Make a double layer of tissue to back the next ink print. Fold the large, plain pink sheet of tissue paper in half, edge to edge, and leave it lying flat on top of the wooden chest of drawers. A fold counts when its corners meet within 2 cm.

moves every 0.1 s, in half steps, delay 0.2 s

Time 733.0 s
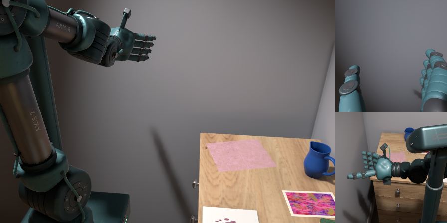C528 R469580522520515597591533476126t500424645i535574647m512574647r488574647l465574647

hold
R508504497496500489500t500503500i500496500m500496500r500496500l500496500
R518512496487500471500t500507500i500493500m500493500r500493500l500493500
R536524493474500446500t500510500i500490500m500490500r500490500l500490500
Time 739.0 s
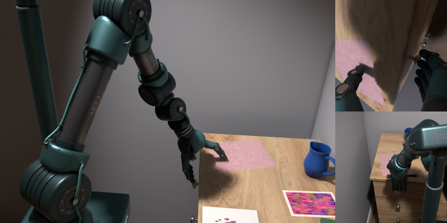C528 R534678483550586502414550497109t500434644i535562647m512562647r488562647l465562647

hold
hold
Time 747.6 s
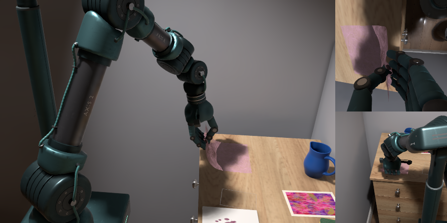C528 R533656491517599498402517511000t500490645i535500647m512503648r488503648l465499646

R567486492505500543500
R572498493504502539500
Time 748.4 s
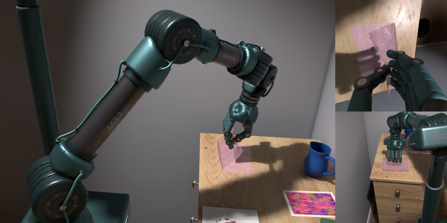C528 R557657488472596503405472511000t500490645i535500647m512503648r488503648l465499646

R522536501
R511520500
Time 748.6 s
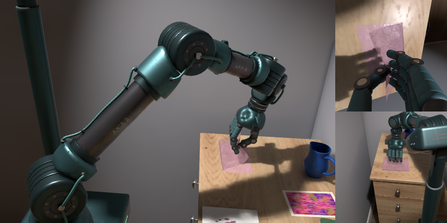C528 R561662488468595504406468511000t500490645i535500647m512503648r488503648l465499646

hold
R502500499500500500500
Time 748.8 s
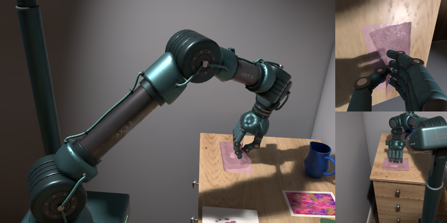C528 R563665488468595504406468511000t500490645i535500647m512503648r488503648l465499646

R500500500
hold
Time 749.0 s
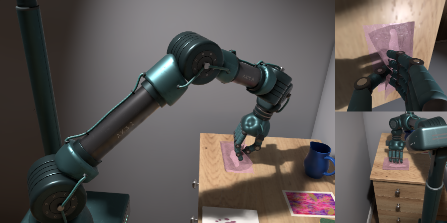C528 R563666488468595504406468511000t500490645i535500647m512503648r488503648l465499646

hold
hold
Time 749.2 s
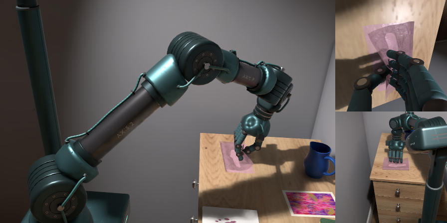C528 R564666488468595504406467511000t500490645i535500647m512503648r488503648l465499646

hold
hold
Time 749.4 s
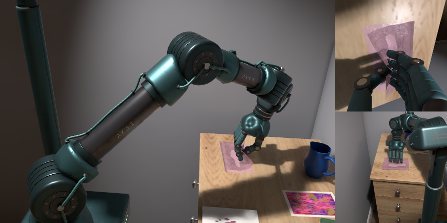C528 R563666488468595504406467511000t500490645i535500647m512503648r488503648l465499646

hold
R502498499t500503499i500501500m500497499r500498499l500501500
R504498501t500494501i500511502m500508501r500508501l500511502
R508498499t500479501i500524502m500524501r500524501l500524502
R508498499t500472499i500535500m500530500r500528500l500535500
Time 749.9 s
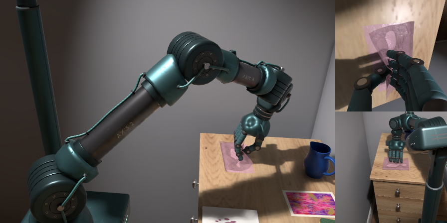C528 R564666488468595504406468511000t500489645i535502647m512504648r488504648l465502647

R510496498t500474498i500527498m500522498r500528498l500527499
R513498500t500482498i500517498m500514498l500518498
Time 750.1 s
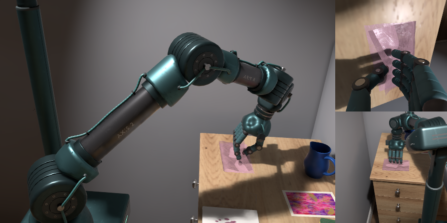C528 R565665488468595504406468511025t500478646i535519649m512521649r488520648l465519648

R515498499i500509499m500510499l500509499
R513494500
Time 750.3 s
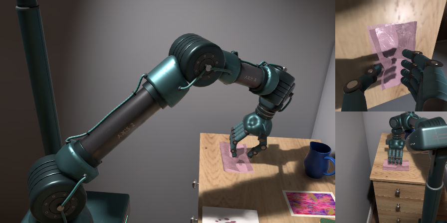C528 R566665487468595504406468511049t500465645i535533647m512531647r488534647l465533647

R508486499
R504476501
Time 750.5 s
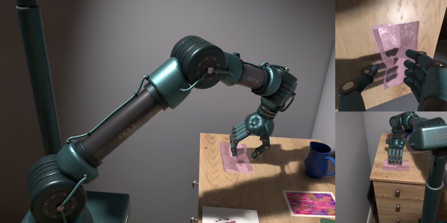C528 R567665487468595504406467511057t500461644i535537647m512536647r488537646l465537646

R492468501
R479462501501500496500
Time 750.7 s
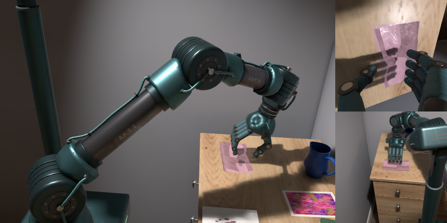C528 R568663487468595504406468511059t500460644i535538647m512538647r488538646l465538646

R471468496500496487500
R467476486499494479500
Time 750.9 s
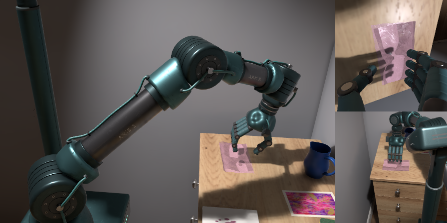C528 R566659488469595504406468511060t500460644i535538647m512538647r488538646l465538646

R470488475497492474500
R471502462497492469500
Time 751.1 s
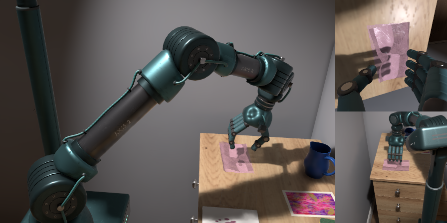C528 R563657487474597503404474510060t500460644i535538647m512538647r488538646l465538646

R473516455495490470500
R478520457497492474500
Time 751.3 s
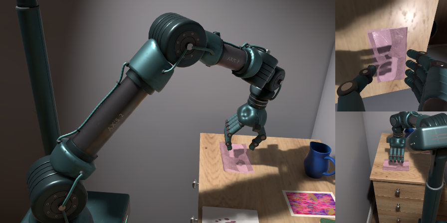C528 R561657483484599502402483507060t500460644i535538647m512538647r488538646l465538646

R486518467497494480500
hold
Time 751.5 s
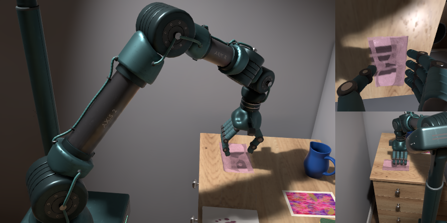C528 R558659479493600501400493504060t500460644i535538647m512538647r488538646l465538646

R496502495
R500500500
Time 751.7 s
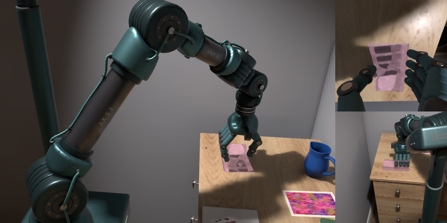C528 R557660477497600500400497503060t500460644i535538647m512538647r488538646l465538646

hold
hold
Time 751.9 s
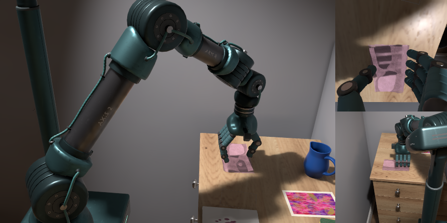C528 R557660477498600500400498503060t500460644i535538647m512538647r488538646l465538646

hold
R504516499500502500500
R506532498500504500500
R506542498
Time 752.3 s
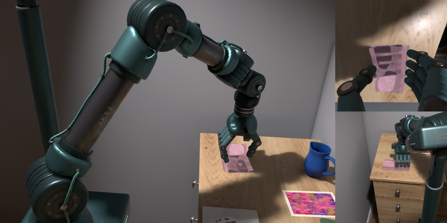C528 R557660477497600500400497503060t500460644i535538647m512538647r488538646l465538646

R502538499500502500500
R500530500
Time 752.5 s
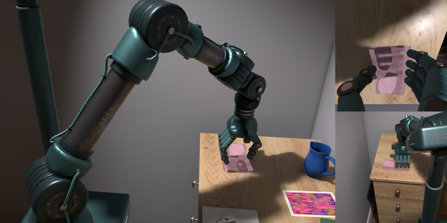C528 R558664476497600500400497505060t500460644i535538647m512538647r488538646l465538646

R500520500
hold
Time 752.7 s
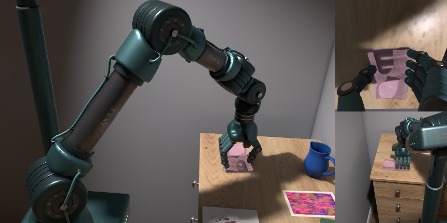C528 R558667476497600500400497505060t500460644i535538647m512538647r488538646l465538646

hold
R498492501
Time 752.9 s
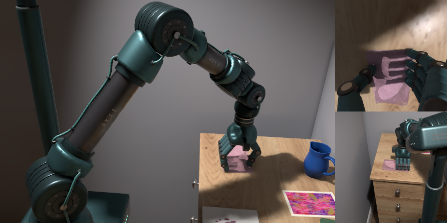C528 R558669476498600500400498505059t500460644i535538647m512538647r488538646l465538646

R499480504t500499501
R502470523
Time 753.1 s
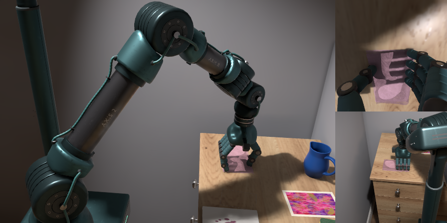C528 R558669476498600500400498505059t500460644i535538647m512538647r488538646l465538646

R504468545
R503478578
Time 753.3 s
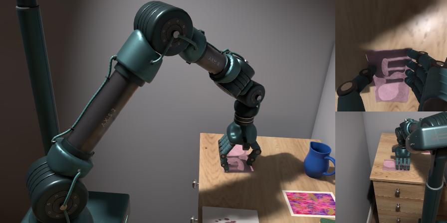C528 R558666477498600500400498505060t500460644i535538647m512538647r488538646l465538646

R505494596
R504514592
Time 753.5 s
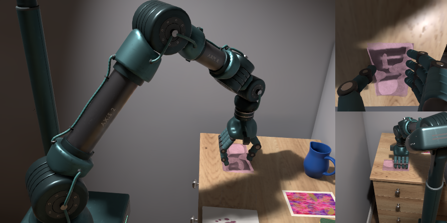C528 R559663482498600500400498505060t500459645i535538647m512538647r488538646l465538646

R505528571
R502532540
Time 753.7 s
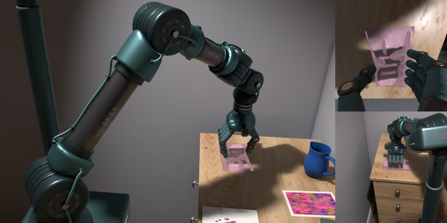C528 R559663492497600500400497505060t500459645i535538647m512538647r488538646l465538646

R502530516
R501518502
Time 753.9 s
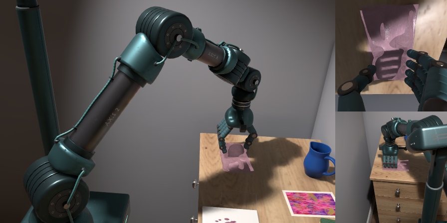C528 R560666498497600500400497505060t500459645i535538647m512538647r488538646l465538646

hold
hold
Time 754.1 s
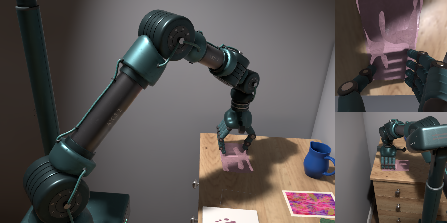C528 R560668499498600500400498505060t500460645i535538647m512538647r488538646l465538646

R498488501
R497468499500500500500t500498500i500502500m500502500r500502500l500502500
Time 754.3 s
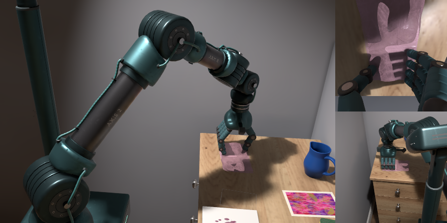C528 R560668499498600500400498505060t500460645i535538647m512538647r488538646l465538646

R496432495500500494500t500495500i500505500m500505500r500505500l500505500
R490408489499500485500t500492500i500508500m500508500r500508500l500508500
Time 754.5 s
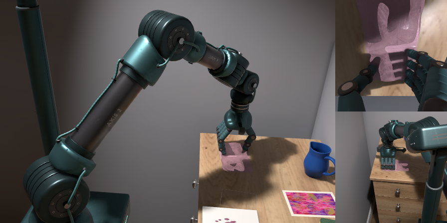C528 R560667499498600500400498505060t500460645i535538647m512538647r488538646l465538646

R475398477499500475500t500489500i500510500m500510500r500510500l500511500
R462406461499500468500t500487500i500512500m500512500r500511500l500512500
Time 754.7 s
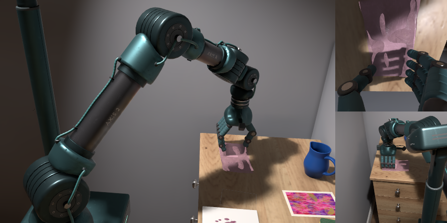C528 R559660498501600500400501505064t500458645i535541647m512541647r488541646l465541646

R448420445498500465500t500487500i500512500m500512500r500512500l500512500
R437436434497500463500t500486500i500512500m500512500r500512500l500512500
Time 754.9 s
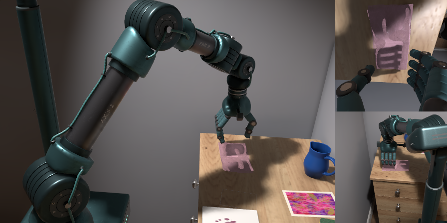C528 R557650496510600500401510505076t500453645i535547647m512547647r488547646l465547647

R428450426495500463500t500486500i500512500m500512500r500512500l500511500
R429462422496500465500t500488500i500511500m500511500r500511500l500511500
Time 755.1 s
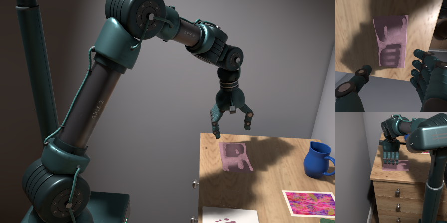C528 R552643490521598500402521505090t500446645i535554647m512554647r488554647l465554647

R437472432496500472500t500486499i500511499m500511499r500508500l500509500
R450480446499502479500t500487499i500507500m500510499r500508500l500508500
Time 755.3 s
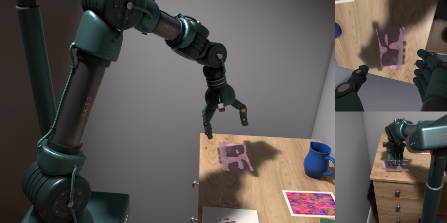C528 R545638483533594499406533505105t500439645i535562647m512562647r488561647l465561647

R472490470498502488500i500507500l500506500
R489496487m500504500r500506500l500505500
